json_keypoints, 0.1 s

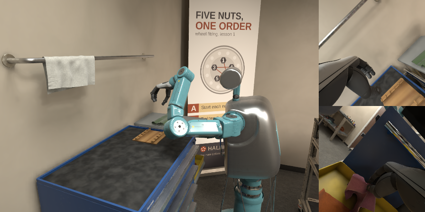R 470 24 700, -2 35 -94, -5 93 35, 0, tips 15 44 121, 21 57 125, 4 55 124. L 493 275 1178, 31 0 -95, -95 2 -31, 36, tips 15 -21 124, 21 -72 125, 4 -73 125. Base. Camera -36 1286 1439, 45 -86 -24, -89 -46 -1
{"right": {"points": [472.1, -17.9, 812.3, 470.5, 15.2, 696.5, 469.6, 33.8, 703.6], "thumb": [15.2, 44.5, 121.5], "index": [20.7, 57.5, 124.7], "middle": [4.2, 54.7, 123.7]}, "left": {"points": [455.8, 275.8, 1292.2, 466.5, 275.8, 1169.4, 519.7, 274.9, 1186.8], "thumb": [15.1, -21.4, 124.0], "index": [21.0, -72.3, 125.4], "middle": [4.0, -72.6, 125.0]}, "base": [0.0, 0.0, 0.000]}

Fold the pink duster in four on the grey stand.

{"right": {"points": [469.7, -28.8, 808.7, 468.3, 2.5, 692.4, 467.3, 21.3, 699.2], "thumb": [17.7, 63.2, 112.5], "index": [20.0, 41.9, 118.5], "middle": [4.6, 50.0, 121.7]}, "left": {"points": [455.7, 275.6, 1292.2, 466.4, 275.7, 1169.4, 519.7, 274.8, 1186.9], "thumb": [15.2, -21.3, 123.9]}, "base": [0.0, 0.2, 0.000]}
